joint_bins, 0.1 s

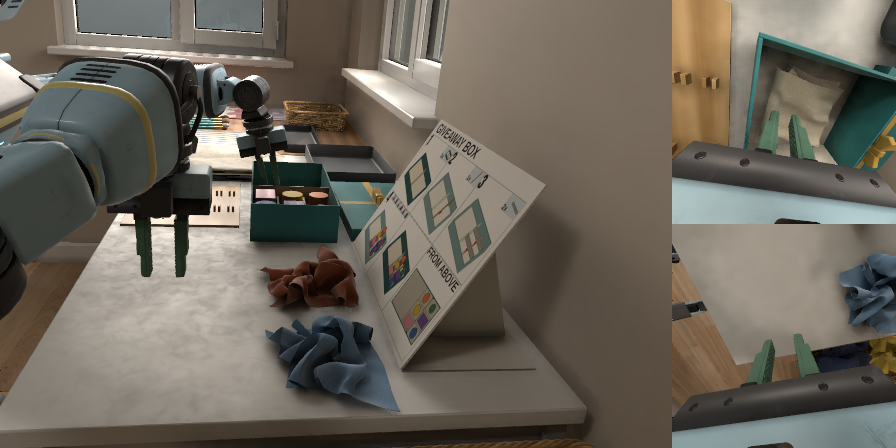R joints 132 43 -78 116 102 -102 -15, 454 -175 142, 0 0 -100, 100 0 0, 28. L joints 127 65 -90 82 87 -79 107, 605 482 54, 23 0 -97, 97 1 23, 16. Torso joints 266. Base. Camera 552 -815 444, 15 92 -35, 99 -14 7

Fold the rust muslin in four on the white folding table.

128 128 128 128 128 128 128 65 131 125 130 123 131 120 126 36 128 128 128 128
